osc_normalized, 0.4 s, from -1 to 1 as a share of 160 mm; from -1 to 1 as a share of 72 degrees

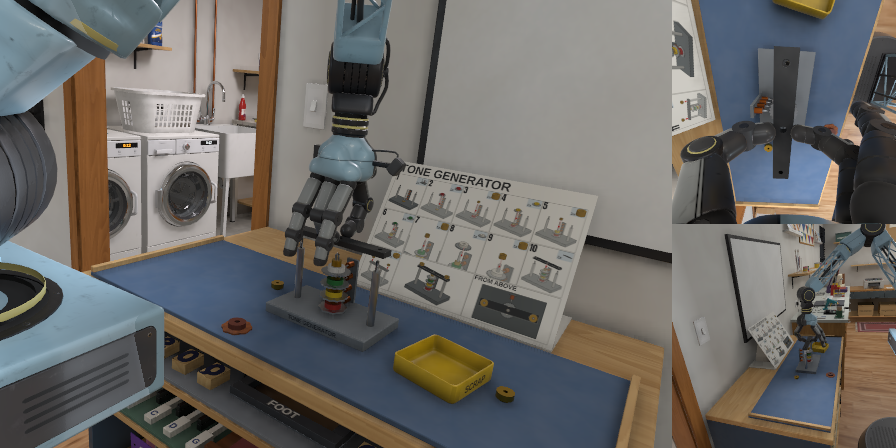R 618 -33 165, 0 -1 -100, -100 5 0, 18, tips 0 -23 158, 30 95 176, 0 19 160, -30 95 176. Camera -99 -438 411, 84 48 -26, 52 -85 9

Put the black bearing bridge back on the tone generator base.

[-0.002, 0.004, -0.051, 0.000, 0.000, -0.012, 0.96, 0.000, 0.000, 0.000, 0.000, 0.000, 0.000, 0.000, 0.000, 0.000, 0.000, 0.000, 0.000]
